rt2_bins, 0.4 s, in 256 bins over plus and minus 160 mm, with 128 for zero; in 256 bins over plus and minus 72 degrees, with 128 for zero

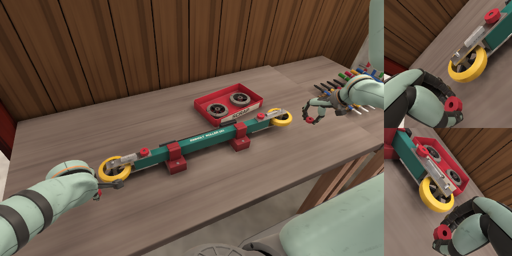R 445 -391 95, 0 0 -100, 98 18 0, 20, tips 12 22 104, 17 55 106, 3 55 105. L 449 381 94, 0 0 -100, -100 -6 0, 19, tips 12 -23 104, 18 -56 105, 3 -54 105. Base. Camera 40 282 636, 67 -31 -67, -41 -91 1

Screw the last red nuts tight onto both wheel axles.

0 174 162 150 128 128 129 239 128 130 127 128 126 127 128 128 128 174 96 151 128 128 137 239 128 128 128 128 128 128 128 128 128 128 128 128
